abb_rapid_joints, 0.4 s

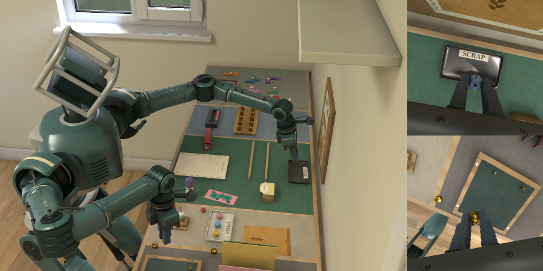R joints 112 45 -103 117 -74 86 -162, 386 -159 139, -1 0 -100, 79 -62 0, 15. L joints 99 45 -107 55 92 -70 21, 636 435 86, 27 11 -96, 20 -98 -6, 21. Torso joints 303. Base. Camera 853 -1018 1104, -31 78 -54, 93 36 -2
T_ROB_R: MoveAbsJ [112.4,44.8,-102.6,117.3,-74.1,86.4,-161.8], vmax, fine, tool0;
T_ROB_R: g_MoveTo 14.7;
T_ROB_L: MoveAbsJ [98.9,45.2,-107.3,55.0,92.2,-70.1,21.4], vmax, fine, tool0;
T_ROB_L: g_MoveTo 21.1;
Set_torso [302.7];
Set_base [0.0,0.0,0.0];

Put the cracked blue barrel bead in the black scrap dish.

T_ROB_R: g_MoveTo 7.6;
T_ROB_L: MoveAbsJ [92.1,42.5,-105.8,47.5,92.3,-64.6,17.6], vmax, fine, tool0;
T_ROB_L: g_MoveTo 17.1;
Set_base [-0.1,0.0,0.0];
